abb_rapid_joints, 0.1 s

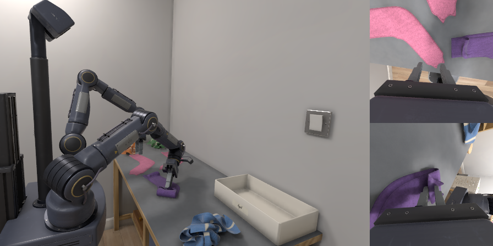R joints -35 75 -12 57 -21 104 74, 454 -36 789, -44 -59 -68, -41 -54 73, 15. L joints 0 12 -4 111 -23 58 13, 395 279 882, 0 0 -100, 9 -100 0, 46. Torso joints 410. Base. Camera 94 -906 1231, 44 89 -14, 90 -44 4
T_ROB_R: MoveAbsJ [-34.6,75.4,-12.0,56.7,-20.8,103.7,73.8], vmax, fine, tool0;
T_ROB_R: g_MoveTo 15.4;
T_ROB_L: MoveAbsJ [0.1,11.9,-4.4,110.6,-22.6,57.9,13.0], vmax, fine, tool0;
T_ROB_L: g_MoveTo 45.9;
Set_torso [409.9];
Set_base [0.0,0.0,0.0];

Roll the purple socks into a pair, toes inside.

T_ROB_R: MoveAbsJ [-34.6,75.8,-12.0,56.1,-20.8,104.0,73.7], vmax, fine, tool0;
